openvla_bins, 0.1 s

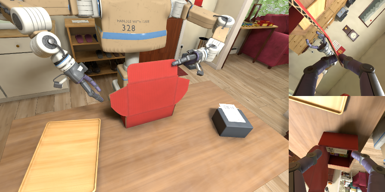R -182 -9 590, 51 62 60, -34 -50 80, 62, tips 0 -40 146, 0 39 147. L 115 -127 587, -82 34 -47, 45 -13 -88, 0, tips 0 10 146, 0 -5 145. Base. Camera 1353, 9 -77 -64

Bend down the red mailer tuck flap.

123 131 118 140 154 121 128 128 128 128 128 128 128 126 132 135 101 139 113 1 128 128 128 128 127 129 128 128 128
